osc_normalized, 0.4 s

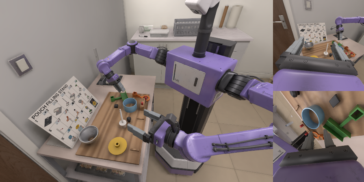R 392 -337 135, -28 46 -84, 23 -82 -52, 35. L 546 80 306, 27 -96 -7, -96 -26 -14, 94. Base. Camera 733 351 710, -45 -65 -62, -79 61 -6

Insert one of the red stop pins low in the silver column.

[-0.043, 0.200, -0.008, 0.241, -0.270, 0.287, 0.26, 0.000, 0.000, 0.000, 0.000, 0.000, 0.000, -1.00, 0.000, 0.000, 0.000]
